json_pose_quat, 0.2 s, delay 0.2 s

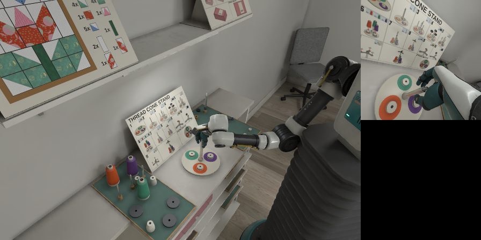R 492 -321 135, 0 0 -100, 22 -98 0, 23, tips 14 28 124, 24 65 125, 6 66 125, -10 41 59, -22 41 53. Base. Camera 750 516 941, -14 -78 -61, -99 17 1
{"arm": {"position": [0.492, -0.321, 0.135], "rotation": [0.002, -0.994, -0.111, 0.001], "gripper": 0.023, "thumb": [0.014, 0.028, 0.124], "index": [0.024, 0.065, 0.125], "middle": [0.006, 0.066, 0.125], "ring": [-0.010, 0.041, 0.059], "little": [-0.022, 0.041, 0.053]}, "base": [0.000, 0.000, 0.000]}

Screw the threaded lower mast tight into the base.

{"arm": {"position": [0.490, -0.321, 0.136], "rotation": [0.001, -0.840, -0.543, 0.000], "gripper": 0.022, "thumb": [0.015, 0.029, 0.124], "index": [0.024, 0.066, 0.125], "middle": [0.007, 0.066, 0.125], "ring": [-0.010, 0.041, 0.063], "little": [-0.022, 0.040, 0.056]}, "base": [0.000, 0.000, -0.001]}
